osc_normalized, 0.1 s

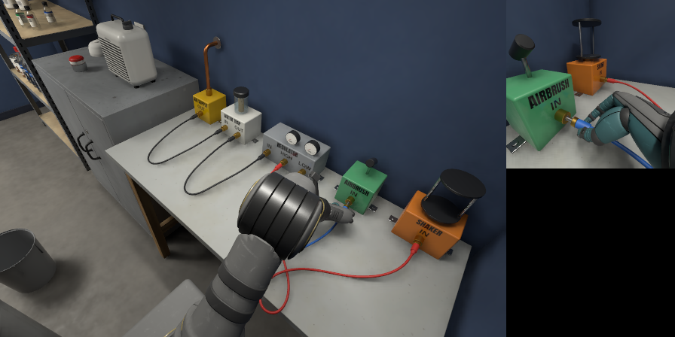R 599 4 38, 72 10 -69, 16 -99 1, 3, tips 14 28 105, 13 50 106, 5 38 52. Base. Camera 61 -100 651, 55 47 -69, 67 -74 3

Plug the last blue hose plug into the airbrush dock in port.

[0.004, -0.005, 0.002, 0.000, 0.000, 0.000, 1.00, 0.000, 0.000, 0.000, 0.000, 0.000, 0.000, 0.000, 0.000, 0.000, 0.000, 0.000, 0.000]
